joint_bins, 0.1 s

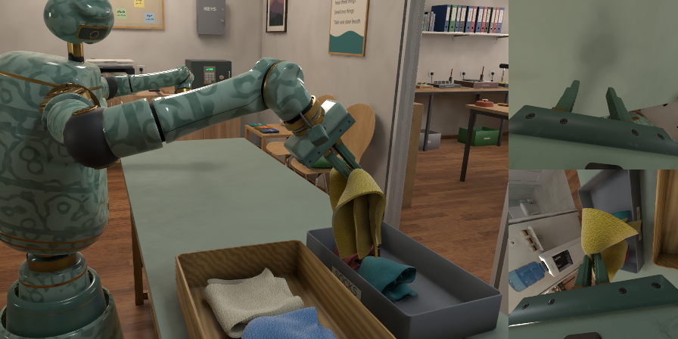R joints 121 86 -93 84 109 -73 111, 563 -598 250, 69 -4 -72, -72 2 -69, 8. L joints 75 78 -55 90 147 -116 50, 466 438 130, 0 -40 -91, -1 -91 40, 50. Torso joints 247. Base. Camera 148 -1268 469, 32 91 -28, 95 -32 2

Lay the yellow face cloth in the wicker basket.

125 130 127 130 126 133 127 11 128 128 128 128 128 128 128 117 128 128 128 128
